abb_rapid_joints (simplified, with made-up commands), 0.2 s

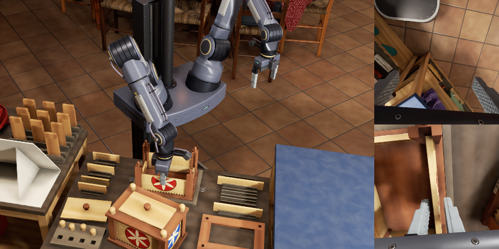R joints 28 32 7 111 -40 36 149, 402 -344 92, 0 0 -100, 66 -75 0, 21. L joints -6 1 -1 120 -22 63 16, 332 240 282, 0 0 -100, 0 100 0, 110. Torso joints 477. Base. Camera 1396 -1118 1350, -59 52 -62, 63 77 4
T_ROB_R: MoveAbsJ [27.8,32.2,7.3,110.8,-39.9,36.3,149.2], v10, fine, tool0;
T_ROB_R: g_MoveTo 20.9;
T_ROB_L: MoveAbsJ [-6.0,0.5,-0.9,119.9,-22.3,63.3,15.8], v10, fine, tool0;
T_ROB_L: g_MoveTo 110.0;
Set_torso [477.2];
Set_base [0.0,0.0,0.0];

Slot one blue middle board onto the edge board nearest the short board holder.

T_ROB_R: MoveAbsJ [29.0,28.5,10.4,110.7,-37.9,40.6,147.6], v150, fine, tool0;
